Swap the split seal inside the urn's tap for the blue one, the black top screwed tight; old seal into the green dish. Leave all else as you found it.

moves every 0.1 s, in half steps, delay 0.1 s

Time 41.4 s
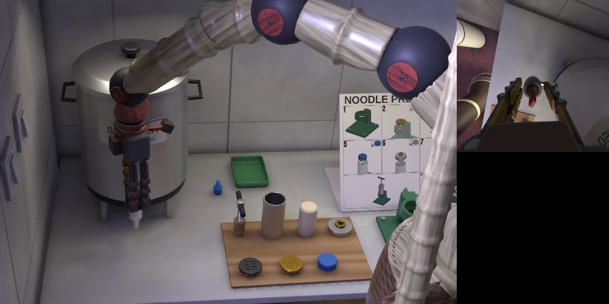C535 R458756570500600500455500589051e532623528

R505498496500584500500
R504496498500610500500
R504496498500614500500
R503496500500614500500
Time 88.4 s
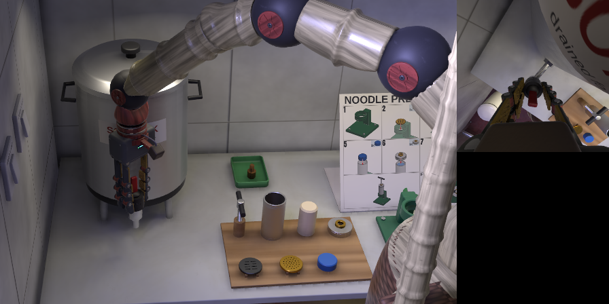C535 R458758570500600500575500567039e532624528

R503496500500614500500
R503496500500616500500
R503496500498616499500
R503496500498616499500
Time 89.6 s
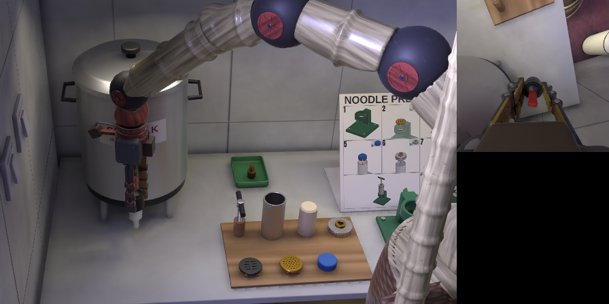C535 R458758570500600501480501402039e532625528

hold
R503496500499500502515
R503496500499500502511
Re485510509
hold
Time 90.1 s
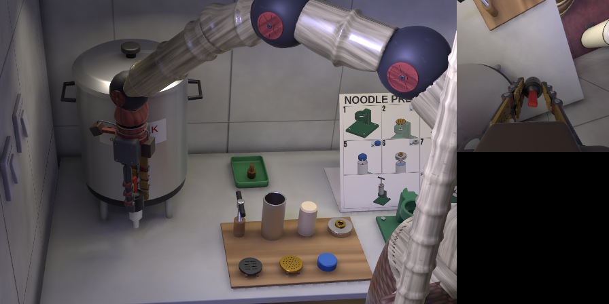C535 R458758570500600501475501403039e532625528

hold
hold
R504494495500492500500
R504494495500452500500
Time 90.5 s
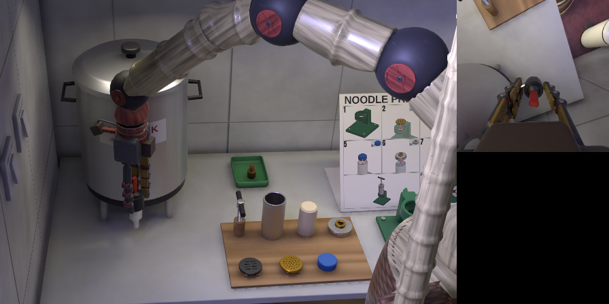C535 R458758570500600500475500403051e532624528

R504496498500410500500
R503496500500388500500
R503496500500384500500
R503496500500384500500
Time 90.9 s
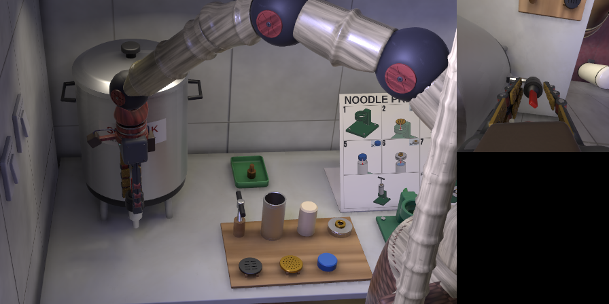C535 R458758570500600500540500408051e532624528

R504496498499386502500
R504494498499386502500
R503494500502384501500
R503496500502384501500
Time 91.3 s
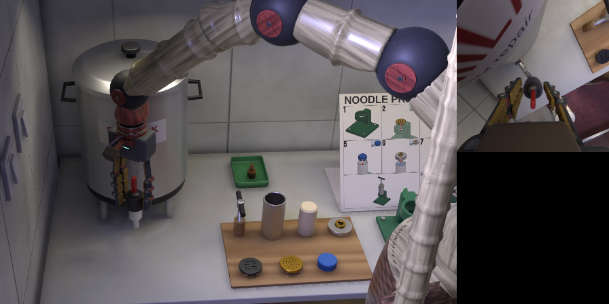C535 R458758570500600500595500470051e532624528

R502496497500384500500
R503496500500386500500
R503496500500386500500
R504496498500384500500
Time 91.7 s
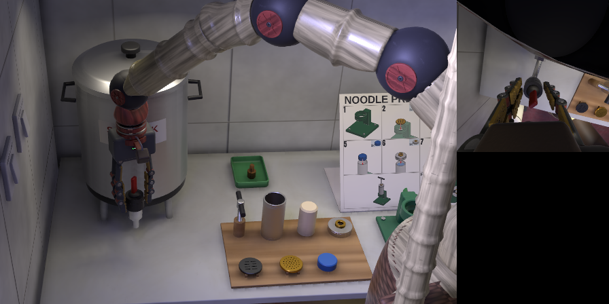C535 R458758570500600500585500552051e532624528

R504496498500384500500
R504496498502384501500
R501496498500386503500
R501496498500386500500
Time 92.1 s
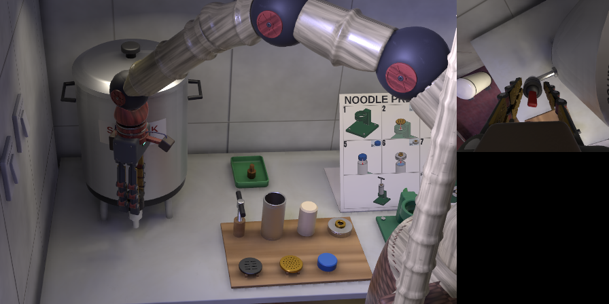C535 R458758570500600500516500599051e532624528

R503496500500392500500
R504496498500432500500
R504496498500476500500
Re489508504
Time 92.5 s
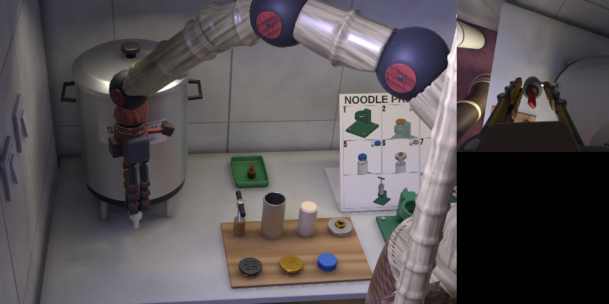C535 R458758570500600500455500589051e532625528

hold
hold
R503494500500500500460
R504494498500500500460
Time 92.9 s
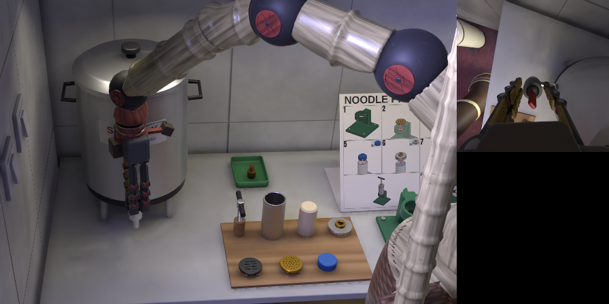C535 R458758570500600500455500589051e531624528

R504494498502500501460
hold
hold
R503496500499500502460
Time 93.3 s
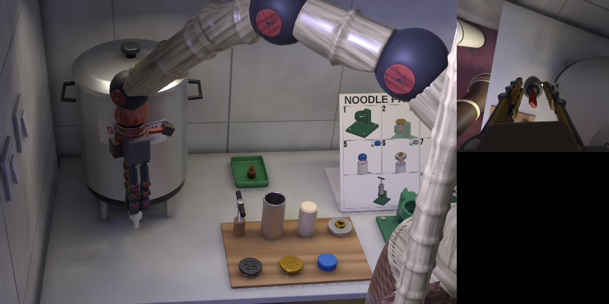C535 R458758570500600501455500589045e532624528

R503496500499500502460
R503496500500500500490
R501496498500500500490
R501496498500500500490
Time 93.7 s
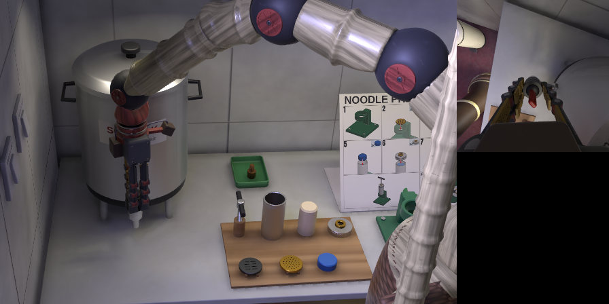C535 R458758570500600500455500589040e532624528

R501496498500508500500
R503496500500548500500
R503496500500590500500
R503496500500610500500
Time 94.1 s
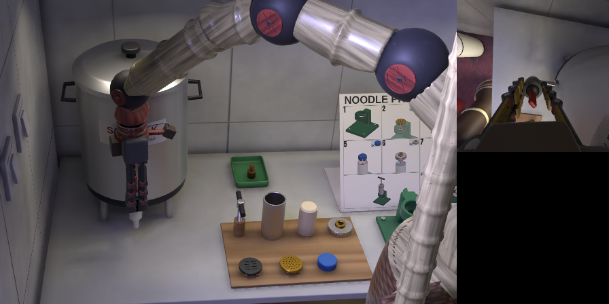C535 R458758570500600500478500597039e532624528

R501496498500614500500
R501496498498616499500
R501496498498616499500
R501496498500616500500
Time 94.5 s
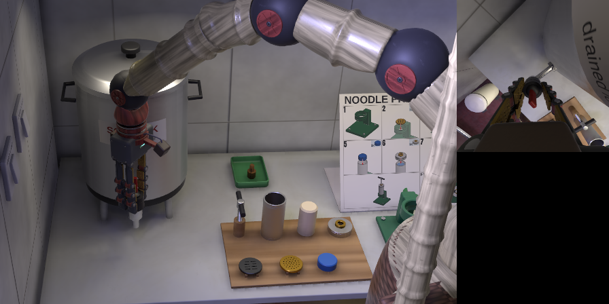C535 R458758570500600500558500581039e532624528

R501496498499616502500
R501496498500616500500
R501496498500616500500
R501496498500616500500
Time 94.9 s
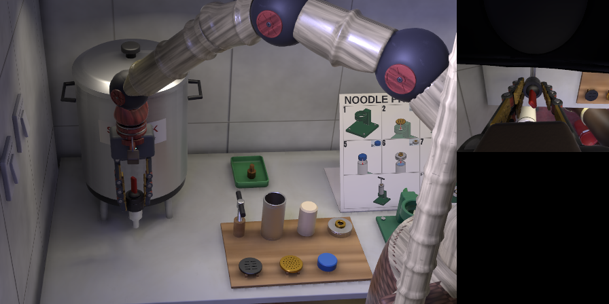C535 R458758570500600500600500509039e532624528

R503496500500614500500
R503496500500614500500
R503496500500616500500
R503496500500616500500
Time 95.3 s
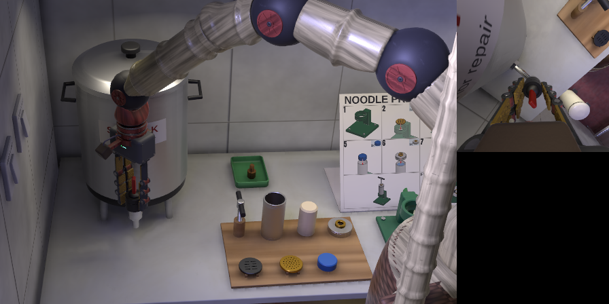C535 R458758570500600500572500431039e532624528

R503496500500616500500
R503496500500616500500
R503496500498608499500
R503496500498568499500
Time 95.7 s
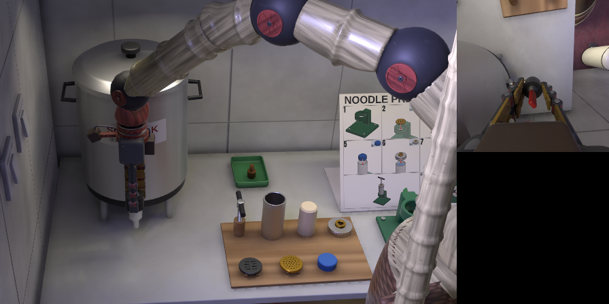C535 R458758570499600500495500400039e532624528

hold
hold
R503496500500500500500
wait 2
R503496500500500500514
R503496500500500500511
hold
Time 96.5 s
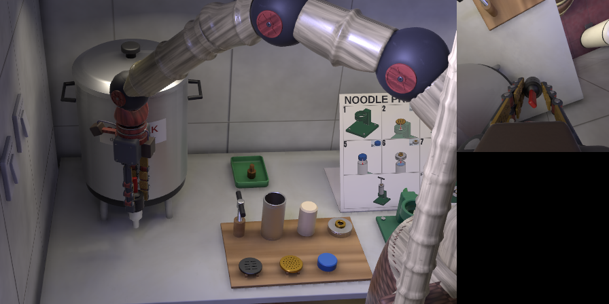C535 R458758570500600500475500403039e532624528

hold
hold
hold
R504496498500492500500
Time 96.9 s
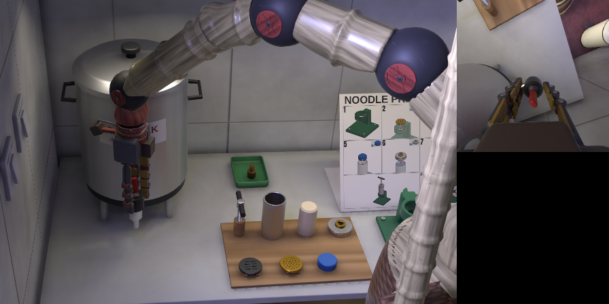C535 R458758570500600500475500403051e532624528

R504496498500452500500
R504496498500408500500
R504496498499388502500
R501494498499386502500
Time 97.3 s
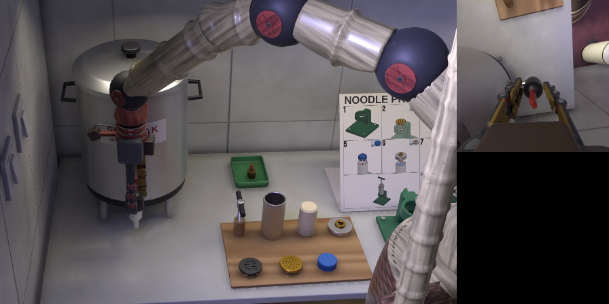C535 R458758570500600500509500400050e532624528

R503494500502384501500
R504496498502384501500
R504496498500384500500
R503496500500386500500
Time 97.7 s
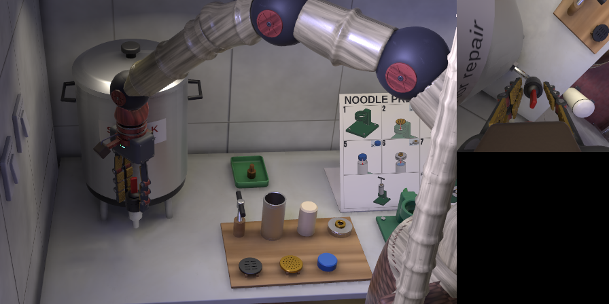C535 R458758570500600500581501442050e532624528

R503496500500386500500
R504496498500384500500
R504496498502384501500
R504496498502386501500
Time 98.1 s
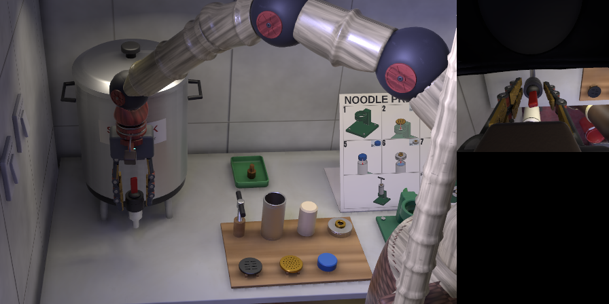C535 R458758570500600500597500523050e532624528

R504496498500386500500
R501496498500384500500
R503496500500384500500
R504496498500384500500
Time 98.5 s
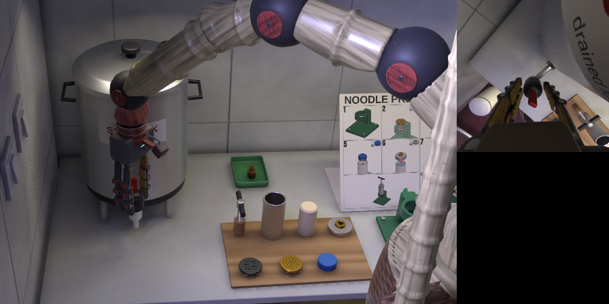C535 R458758570500600500546500589050e532624528

R504496498500386500500
R504496498500394503500
R504496498500432503500
R503496500500474500500
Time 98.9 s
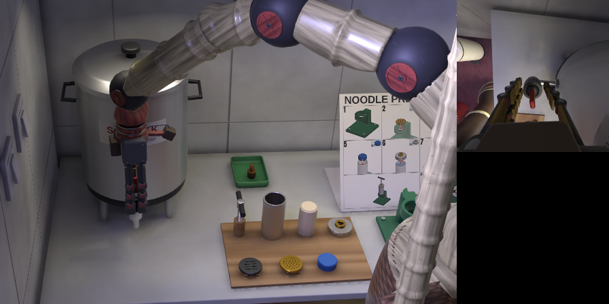C535 R458758570500600500466500594050e532624528

hold
hold
R504496498500502500460
R504496498500500500460
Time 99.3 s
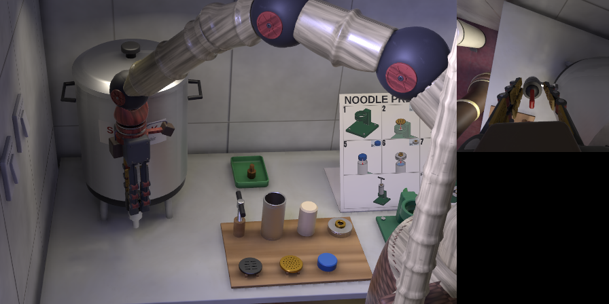C535 R458758570500600500455500589050e532625528

R504494498500500500460
hold
R504496498502500501460
R503498500502500501460
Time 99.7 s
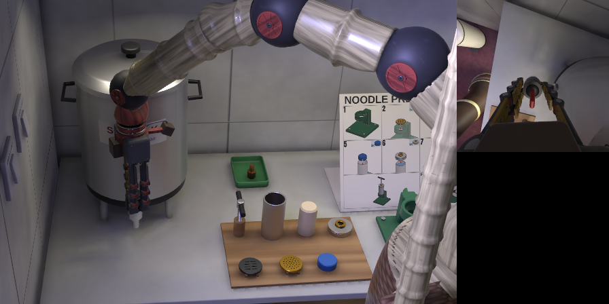C535 R458758570500600500455500589041e532625528

hold
hold
R503498500500508500500
R504498498500548500500
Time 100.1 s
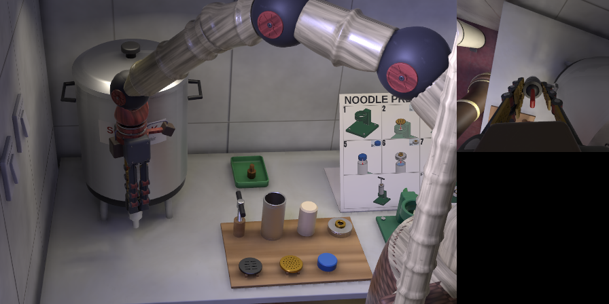C535 R458758570500600500455500589040e532625528

R502498497500592500500
R502498497500612500500
R502498497500614500500
R502498497498616499500
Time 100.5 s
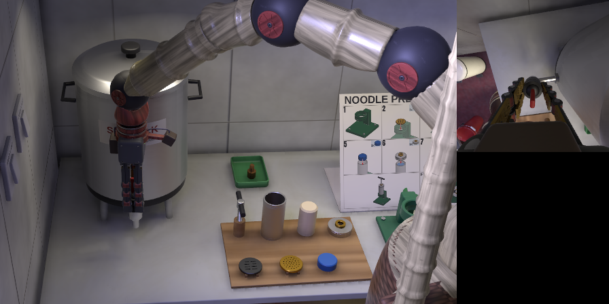C535 R458758570500600500509500600039e532624528

R502498497498616499500
R502498497500616500500
R502498497500616500500
R501498498500616500500
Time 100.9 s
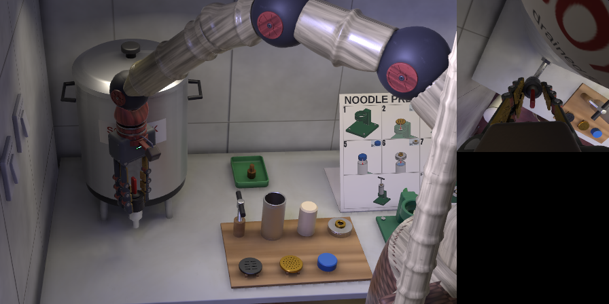C535 R458758570500600500581500558039e532625528

R501498498500616500500
R501498498500614500500
R501498498500614500500
R501498498500616500500
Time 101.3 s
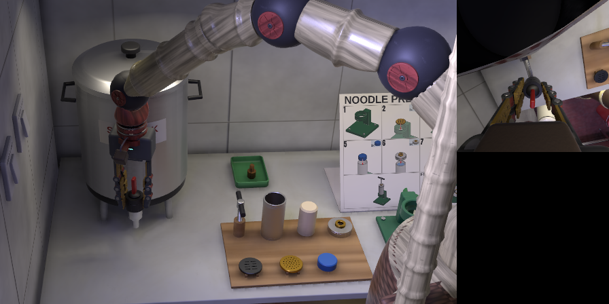C535 R458758570500600500597500477039e532625528

R503498500500616500500
R503498500500616500500
R503498500498616499500
R503498500498616499500
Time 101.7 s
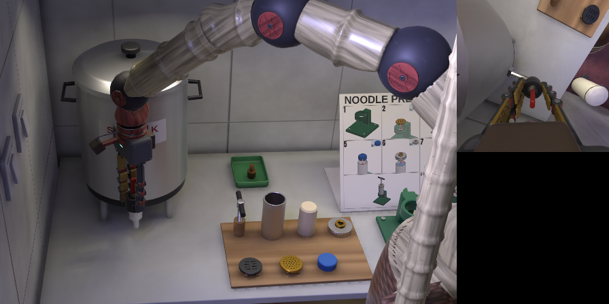C535 R458758570500600501546501411039e532625528

R503498500500608500500
R503498500500570500500
R504498498498530499500
Re488508509
